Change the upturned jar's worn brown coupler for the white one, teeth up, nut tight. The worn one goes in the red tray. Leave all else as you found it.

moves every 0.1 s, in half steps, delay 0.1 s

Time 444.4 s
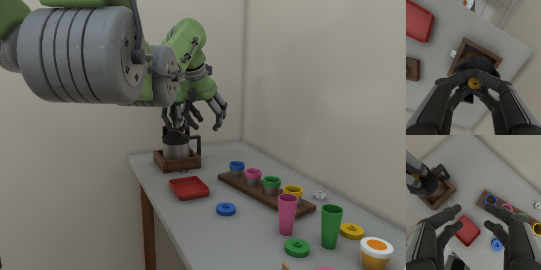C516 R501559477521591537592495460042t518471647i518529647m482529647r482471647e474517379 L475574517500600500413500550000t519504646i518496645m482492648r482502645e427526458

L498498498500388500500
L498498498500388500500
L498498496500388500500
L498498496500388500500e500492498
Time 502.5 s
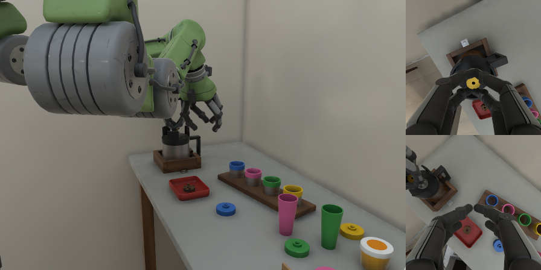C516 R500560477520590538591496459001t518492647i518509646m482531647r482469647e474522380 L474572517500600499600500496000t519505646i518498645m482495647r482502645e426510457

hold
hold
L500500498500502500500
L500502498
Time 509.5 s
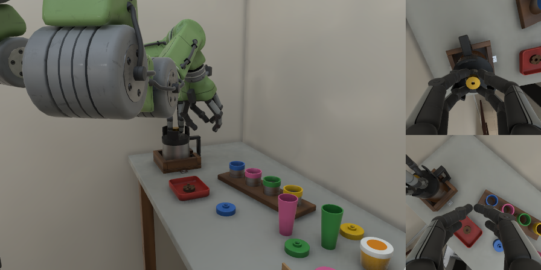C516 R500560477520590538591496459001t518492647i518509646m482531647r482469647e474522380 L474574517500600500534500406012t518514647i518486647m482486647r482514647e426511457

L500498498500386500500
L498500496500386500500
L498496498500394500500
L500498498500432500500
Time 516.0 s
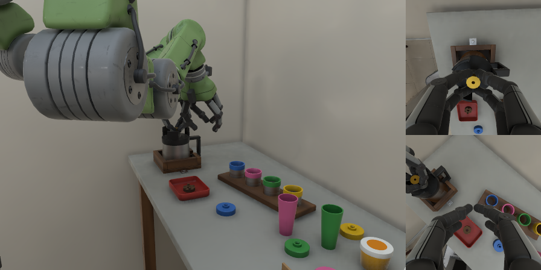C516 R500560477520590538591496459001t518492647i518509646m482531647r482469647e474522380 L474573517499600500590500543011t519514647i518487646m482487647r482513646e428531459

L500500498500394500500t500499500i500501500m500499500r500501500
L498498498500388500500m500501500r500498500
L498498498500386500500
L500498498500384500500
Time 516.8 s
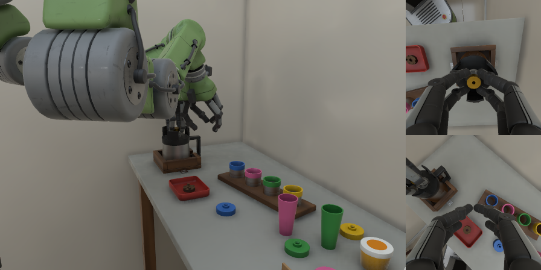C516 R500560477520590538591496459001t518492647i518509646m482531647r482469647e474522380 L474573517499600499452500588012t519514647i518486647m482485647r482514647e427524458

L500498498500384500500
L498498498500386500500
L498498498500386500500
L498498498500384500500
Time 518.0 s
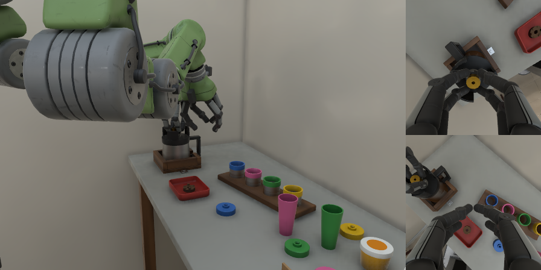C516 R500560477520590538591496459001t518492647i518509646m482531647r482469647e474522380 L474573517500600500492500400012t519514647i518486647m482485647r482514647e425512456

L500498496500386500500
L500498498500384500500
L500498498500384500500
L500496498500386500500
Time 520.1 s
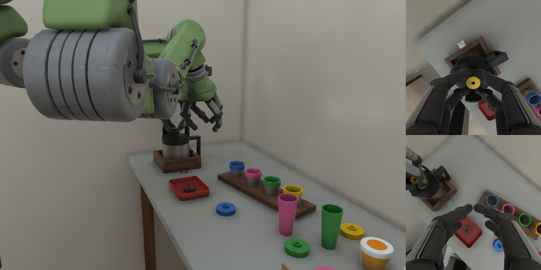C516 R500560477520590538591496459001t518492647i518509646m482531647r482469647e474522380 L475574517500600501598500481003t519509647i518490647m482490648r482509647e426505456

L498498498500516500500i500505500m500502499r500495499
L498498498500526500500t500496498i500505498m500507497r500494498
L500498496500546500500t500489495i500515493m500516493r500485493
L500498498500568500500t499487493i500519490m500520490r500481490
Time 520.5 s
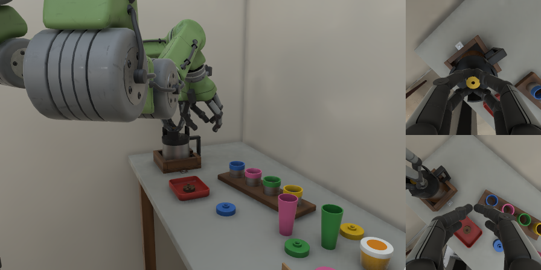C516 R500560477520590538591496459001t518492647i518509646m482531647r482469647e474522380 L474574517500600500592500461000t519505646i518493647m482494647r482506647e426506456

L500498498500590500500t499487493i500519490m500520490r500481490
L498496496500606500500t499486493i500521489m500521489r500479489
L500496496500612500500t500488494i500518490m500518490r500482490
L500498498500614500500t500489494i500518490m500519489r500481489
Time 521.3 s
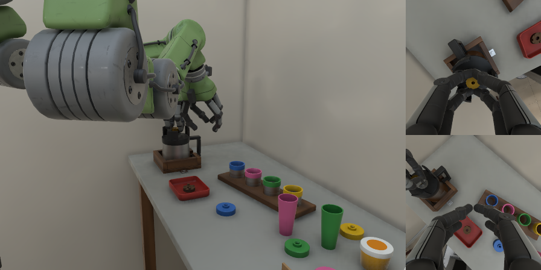C516 R500560477520590538591496459001t518492647i518509646m482531647r482469647e474522380 L474574517500600500460500408000t519501645i518495645m482497645r482503645e426512456

L500496498500614500500i500522488
L500496496500614500500
L500498496500614500500
L500498496500614500500
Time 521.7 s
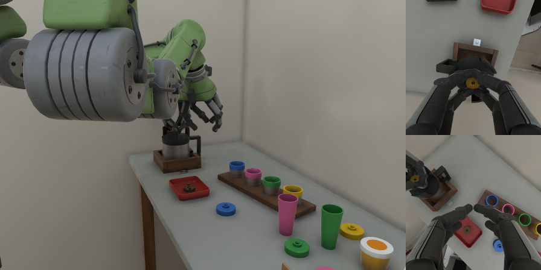C516 R500560477520590538591496459001t518492647i518509646m482531647r482469647e474522380 L474574517500600500405500468000t519501645i518495646m482497645r482504645e426515457

L500498496500614500500
L500498498500614500500
L500496498500614500500
L500496496500614500500
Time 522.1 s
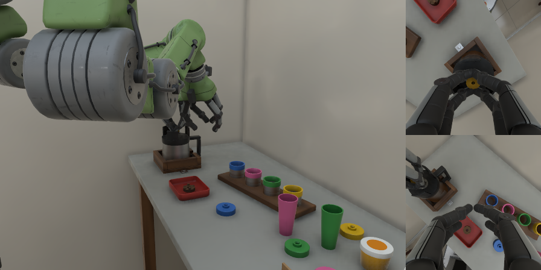C516 R500560477520590538591496459001t518492647i518509646m482531647r482469647e474522380 L474574517500600499413500550000t519501645i518495646m482497645r482504645e426518457

L500498496500614500500
L500498496500614500500
L498496496500614500500
L500496496500614500500
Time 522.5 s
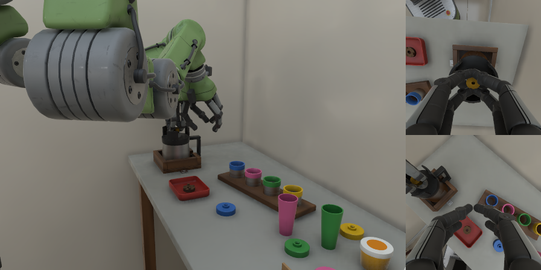C516 R500560477520590538591496459001t518492647i518509646m482531647r482469647e474522380 L474574517499600499479501598000t519501645i518495646m482497645r482504646e426521457

L500496498502614500500
L500496498502614500500
L500496496500614498500i500522487
L500496496500614500500
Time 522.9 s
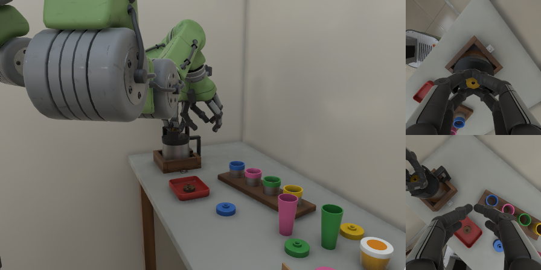C516 R500560477520590538591496459001t518492647i518509646m482531647r482469647e474522380 L475574517500600500559500580000t519501645i518495646m482497645r482504646e427525457

L498496496500614500500
L500496496500606500500
L500496498500568500500
Le506534508
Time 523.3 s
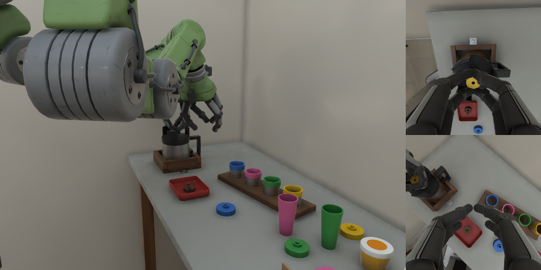C516 R500560477520590538591496459001t518492647i518509646m482531647r482469647e474522380 L474574517499600500597501523000t519501645i518495646m482498645r482504646e427527458

Lt499489494i500519490m500518490r500481489e504532508
Lt499491496i500515492m500514493r500484492e506532506
Le506532506
Le504534508
Li500516492m500515492e504534508
L500494496
Le506532506
Lr500483491e504534508
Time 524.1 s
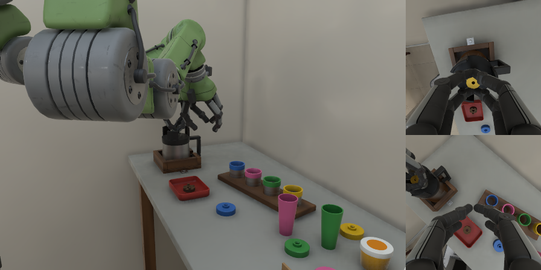C516 R500560477520590538591496459001t518492647i518509646m482531647r482469647e474522380 L475574517499600500598500521000t519501646i518495646m482498645r482504646e427527458

Le504534508
Le504534508
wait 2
Lt499492495i500514493m500513493r500485492
L498496496500496500500t499500498i500505496m500503497r500495496
L498496496500486500500t499509501i500494500m500492501r500506500
L500494498500474500500t499512501i500490501m500488501r500510501
L500494498500452500500t500513502i500488502m500487502r500512502
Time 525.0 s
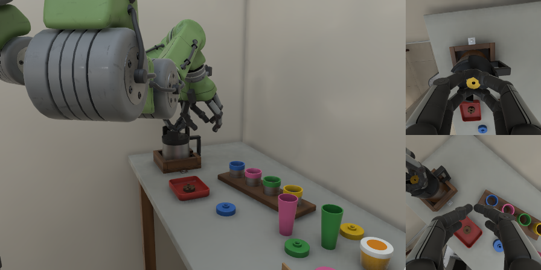C516 R500560477520590538591496459001t518492647i518509646m482531647r482469647e474522380 L475573517499600500595500531001t518508646i518492645m482492646r482508646e427526458

L500498496500432500500t500509501i500491502m500490501r500508501
L498500496500410500500t500502500i500497500m500497500r500502500
L498500498500394500500t500499500i500501500
L498500498500386500500m500502500
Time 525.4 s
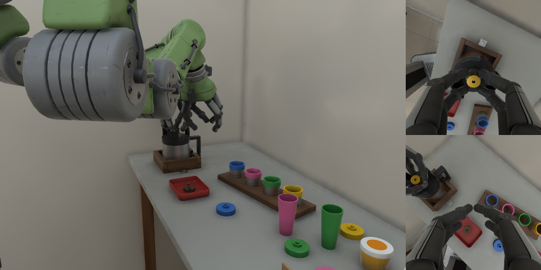C516 R500560477520590538591496459001t518492647i518509646m482531647r482469647e474522380 L474573517500600500558500581015t518515646i518485647m482484646r482515647e427524458

L500498498500384500500
L500498496500384500500
L500498496500384500500
L500498496500384500500
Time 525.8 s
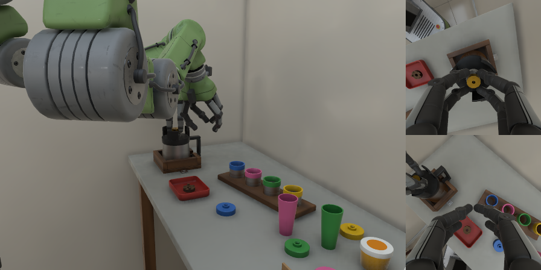C516 R500560477520590538591496459001t518492647i518509646m482531647r482469647e474522380 L475573517500600500476500597013t518514647i518486647m482486646r482515647e426520457

L498498498500382500500
L498498498500384500500e502488502
L500498498500384500500
L500498498500384500500
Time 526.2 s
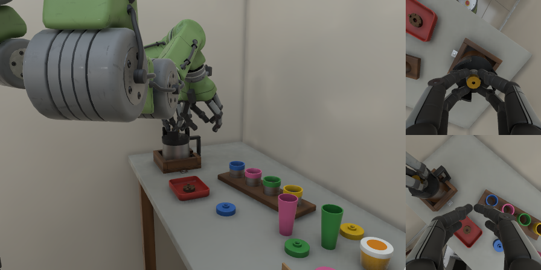C516 R500560477520590538591496459001t518492647i518509646m482531647r482469647e474522380 L474573517500600500411500545013t518514647i518486647m482486646r482514647e426517457

L500498498500384500500
L500498498500384500500
L500498498500384500500
L498498498500384500500e500486502
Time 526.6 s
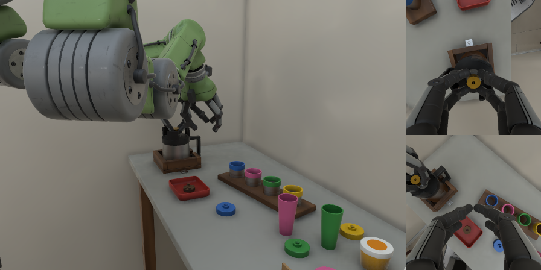C516 R500560477520590538591496459001t518492647i518509646m482531647r482469647e474522380 L475573517500600500408500462013t518514647i518486647m482486646r482514647e426512457

L498498496500382500500e500498502
L498498496500382500500
L500498498500384500500
L500498498500384500500
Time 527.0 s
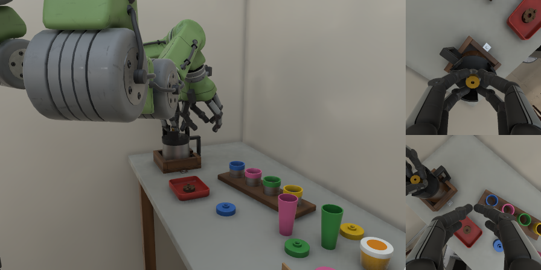C516 R500560477520590538591496459001t518492647i518509646m482531647r482469647e474522380 L474573517500600500469500405013t518514647i518486647m482486646r482514647e426510457

L500498498500384500500
L500496498502384500500
L500498496502384500500
L498500496500384500500
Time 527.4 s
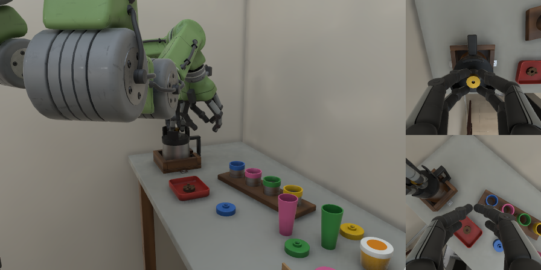C516 R500560477520590538591496459001t518492647i518509646m482531647r482469647e474522380 L475573517500600500552500415013t518514647i518486647m482486646r482514647e426505456

L498498498500384500500
L500496498500384500500
L500498496500392500500
L500498498500432500500
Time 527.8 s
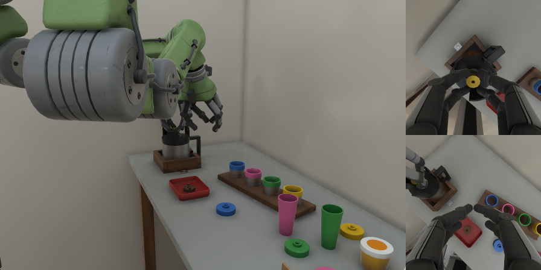C516 R500560477520590538591496459001t518492647i518509646m482531647r482469647e474522380 L474573517500600500598500482013t518514647i518486647m482486646r482514647e426504457

L500498498502474500500
hold
hold
hold
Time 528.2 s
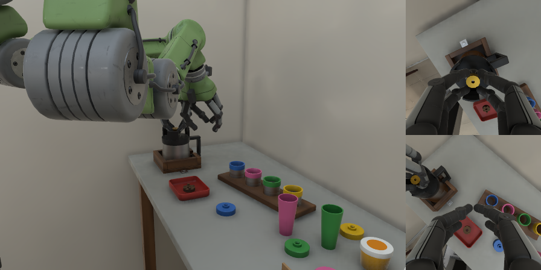C516 R500560477520590538591496459001t518492647i518509646m482531647r482469647e474522380 L475573517500600501600500493013t518514647i518486647m482486646r482514647e426504456

hold
L498502498
hold
hold
hold
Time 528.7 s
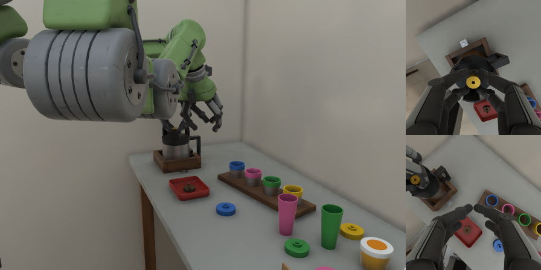C516 R500560477520590538591496459001t518492647i518509646m482531647r482469647e474522380 L474573517500600501600500493013t518514647i518486647m482486646r482514647e426505456

Lt500495500i500505500m500505500r500495500
L500498496498502500500
L500498496498504500500t500495500i500505500m500505500r500495500
L498498498500508500500t500495500i500505500m500505500r500495500
L498498498500516500500t500500499i500500499m500505500r500495500
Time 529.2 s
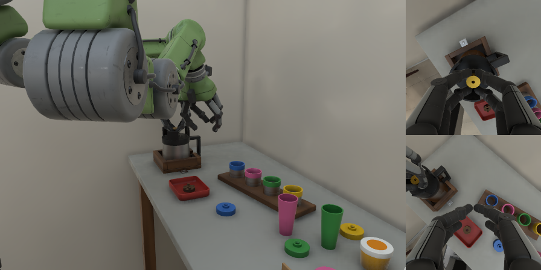C516 R500560477520590538591496459001t518492647i518509646m482531647r482469647e474522380 L474573517500600500599500490004t518509647i518490647m482491647r482509647e426505457

L500500498500528500500t500501500m500505500r500495500
L500500498500546500500t500493497i500510495m500508496r500492496
L500498498500568500500t500488495i500518493m500515492r500485492
L500498498500590500500i500516493m500513492r500486492
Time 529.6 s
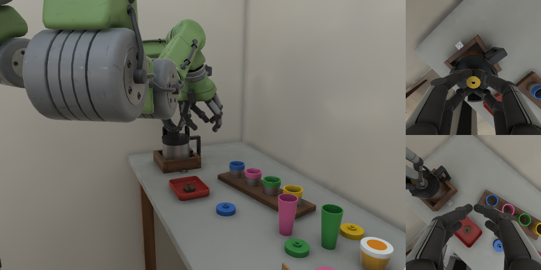C516 R500560477520590538591496459001t518492647i518509646m482531647r482469647e474522380 L474574517500600500590500457000t519506646i518494645m482495646r482506646e426506457

L500498496500606500500t500490495i500515493m500515492r500484492
L500496496500614498500t500490495i500515492m500515492r500484491
L500496496500616500500t499489495i500517491m500517491r500482490
L500496496500616500500t499488493i500519489m500519489r500480488
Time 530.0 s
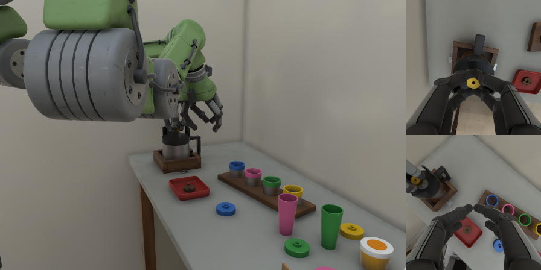C516 R500560477520590538591496459001t518492647i518509646m482531647r482469647e474522380 L474574517500600500531500405000t519503644i518497644m482497645r482504645e426509457

L500496496500616500500i500520489
L498498498500616500500t499488493
L498498498500616500500
L500496496500616500500
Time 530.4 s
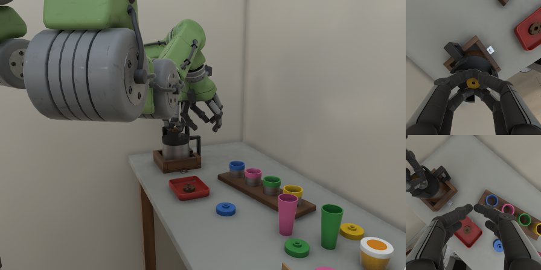C516 R500560477520590538591496459001t518492647i518509646m482531647r482469647e474522380 L474574517499600500449500414000t519503644i518497645m482498644r482504645e426513457

L500496496500616500500
L500496496500616500500
L498496498500616500500
L498496498500616500500
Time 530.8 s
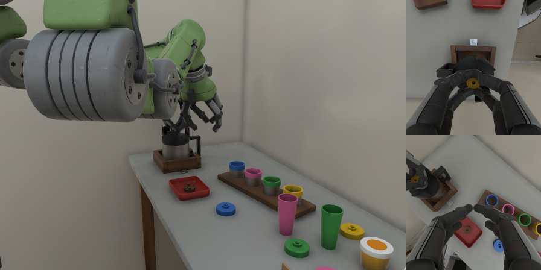C516 R500560477520590538591496459001t518492647i518509646m482531647r482469647e474522380 L474574517500600500401500483000t519503644i518497645m482498645r482504645e426516456

L500496498500616500500
L500496496500616500500
L500496496500616500500
L498496496500616500500
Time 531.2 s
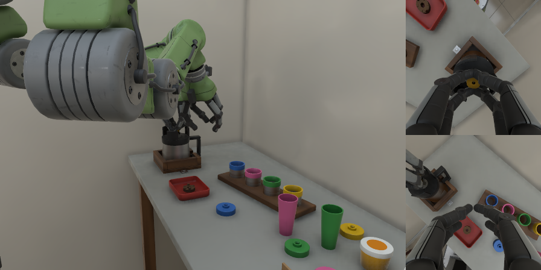C516 R500560477520590538591496459001t518492647i518509646m482531647r482469647e474522380 L474574517500600500422500563000t519503644i518497645m482498644r482504645e426520457

L500496496500616500500
L500498498500616500500
L500496498500616500500r500479488
L500496496500616498500
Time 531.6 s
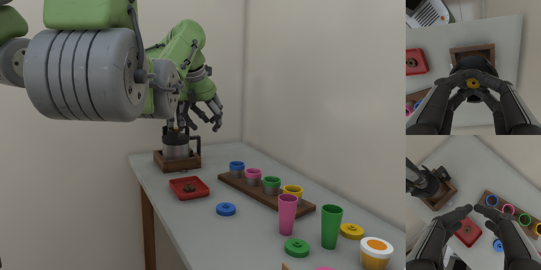C516 R500560477520590538591496459001t518492647i518509646m482531647r482469647e474522380 L474574517500600500497500600000t519503644i518497645m482498644r482504645e426523457

L500496496502616498500
L500496496502616500500
L498498496500616500500
L500496498500616500500
